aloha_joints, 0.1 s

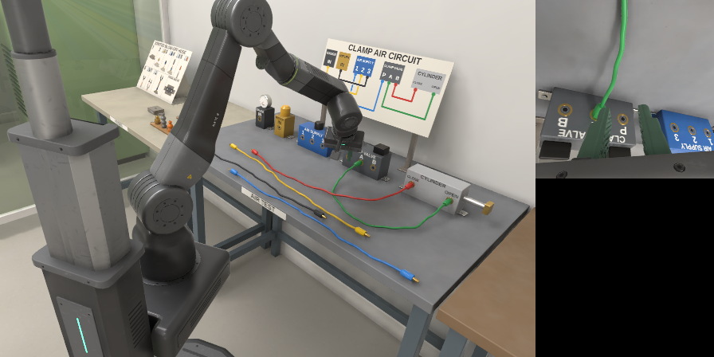R joints 36 36 80 33 40 -59, 562 -334 94, 58 1 -81, -3 100 -1, 28. Torso joints 400. Base. Camera -554 -466 603, 83 28 -48, 34 -94 4
[0.626, 0.621, 1.394, 0.579, 0.694, -1.033, 0.26, 0.400, 0.000, 0.000, 0.000]

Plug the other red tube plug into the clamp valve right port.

[0.554, 0.601, 1.423, 0.609, 0.732, -1.120, 0.26, 0.400, 0.000, 0.000, 0.000]
